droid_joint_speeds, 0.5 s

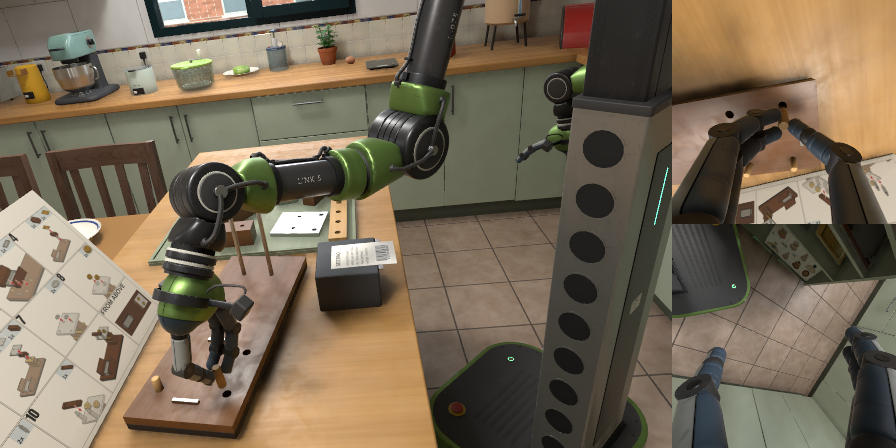R joints 3 -53 126 0 -88 0, 151 -223 856, 42 -2 -91, 91 -4 42, 126, tips 0 -75 146, 12 74 147, -12 74 147. L joints 88 15 87 -18 -67 -151, 71 763 941, 0 0 -100, -41 91 0, 6, tips 0 12 146, 12 -11 147, -12 -9 146. Torso joints 737. Base. Camera -422 892 1386, 71 -52 -47, -63 -76 -11

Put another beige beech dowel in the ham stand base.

[-0.01, 0.00, 0.00, 0.00, 0.00, 0.01, 0.00, 0.000, 0.000, 0.000, 0.000, 0.000, 0.000, 0.000, 0.000, 0.000, 0.01, -0.06, -0.04, -0.01, 0.15, 0.05, 0.97, 0.000, 0.000, 0.000, 0.000, 0.000, 0.000, 0.000, 0.000, 0.000, 0.000, 0.000, 0.000, 0.000]
